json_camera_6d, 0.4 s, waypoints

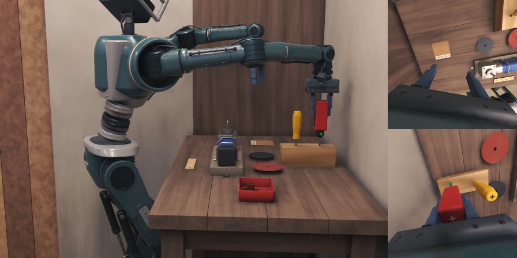R 454 -59 1700, 1 98 18, -100 -1 7, 42. L 267 -197 1983, 6 99 15, -47 16 -87, 70. Base. Camera 448, 0 -98 -18
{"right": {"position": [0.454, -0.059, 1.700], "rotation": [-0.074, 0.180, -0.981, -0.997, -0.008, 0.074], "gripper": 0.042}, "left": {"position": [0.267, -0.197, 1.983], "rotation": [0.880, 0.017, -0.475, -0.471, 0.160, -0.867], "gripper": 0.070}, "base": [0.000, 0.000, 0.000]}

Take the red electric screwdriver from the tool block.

{"right": {"position": [0.451, -0.150, 1.684], "rotation": [-0.086, 0.180, -0.980, -0.996, -0.009, 0.086], "gripper": 0.032}, "left": {"position": [0.236, -0.184, 1.904], "rotation": [0.814, -0.262, -0.519, -0.497, 0.148, -0.855], "gripper": 0.078}, "base": [0.000, 0.000, 0.000]}
